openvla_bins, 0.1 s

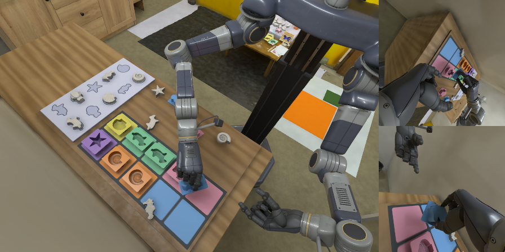R 13 180 665, -4 82 58, 14 58 -80, 21, tips 15 22 124, 15 72 125, 6 45 63, -10 43 56, -22 42 51. L 178 213 589, -71 -65 28, 37 -67 -64, 50, tips 15 -2 124, 15 -91 126, 6 -43 74, -10 -41 66, -21 -40 59. Base. Camera 783, 6 -53 -84

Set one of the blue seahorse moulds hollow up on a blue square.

128 115 130 116 131 118 15 128 128 128 128 128 128 128 128 128 128 128 128 128 128 128 118 117 137 138 134 132 134 128 128 128 128 128 128 128 128 128 128 128 128 128 128 128 128 128 128
